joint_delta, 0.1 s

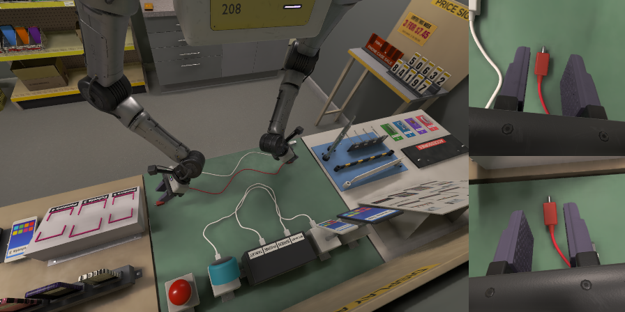R joints -22 23 -43 90 -32 -90 -40, 118 -291 67, 10 -70 -71, -99 -14 0, 32. L joints -30 10 -31 88 -42 -91 -40, 75 251 67, -5 72 -70, 100 7 0, 32. Torso joints 716. Base. Camera 502 -205 788, -54 24 -81, 30 95 8

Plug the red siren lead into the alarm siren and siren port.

R503498503492503503503500 L503500500493501504502500 B500500500
